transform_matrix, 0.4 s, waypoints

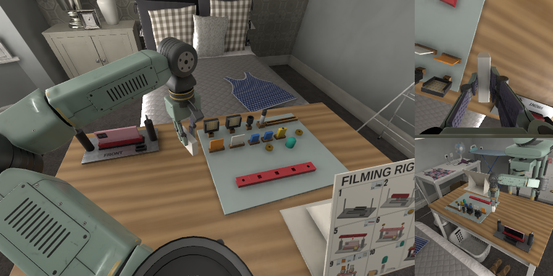R 633 -32 138, 0 -1 -100, -40 92 -1, 21. Base. Head -12 46. Camera 235 -16 530, 68 -14 -72, -20 -98 0
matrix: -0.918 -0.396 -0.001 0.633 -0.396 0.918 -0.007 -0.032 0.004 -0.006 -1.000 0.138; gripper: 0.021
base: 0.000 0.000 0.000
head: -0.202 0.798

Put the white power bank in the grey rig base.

matrix: -0.660 -0.751 0.006 0.683 -0.751 0.660 -0.008 0.061 0.002 -0.010 -1.000 0.173; gripper: 0.011
